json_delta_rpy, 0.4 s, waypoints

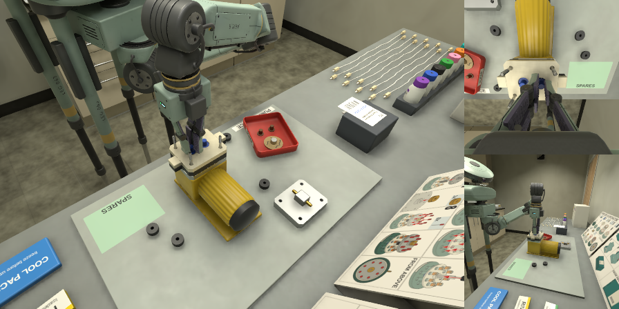R 578 -190 162, 0 0 -100, -25 -97 0, 9. Base. Camera 879 -473 574, -38 56 -74, 81 58 2

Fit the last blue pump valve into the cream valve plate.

{"arm": {"position": {"x": -0.1, "y": 0.1, "z": -3.9}, "grip": 0.17}, "base": {"forward": -0.1, "left": 0.1, "turn_left": 0.0}}
